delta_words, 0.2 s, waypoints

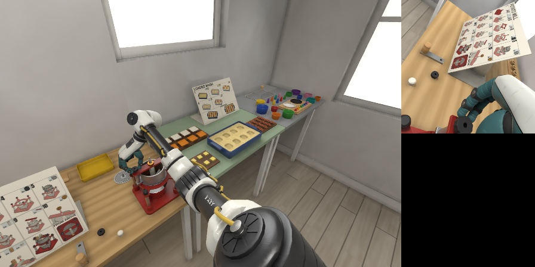R -278 527 518, 0 100 0, -88 0 -48, 20, tips 14 26 124, 25 60 126, 7 62 125, -10 43 56, -22 42 51. Base. Camera 746, 0 56 83, 100 0 0

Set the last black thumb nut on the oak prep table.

R up 3 away 1 close 15t500511498i499494498m499495498r500501500l500500500 B500500500
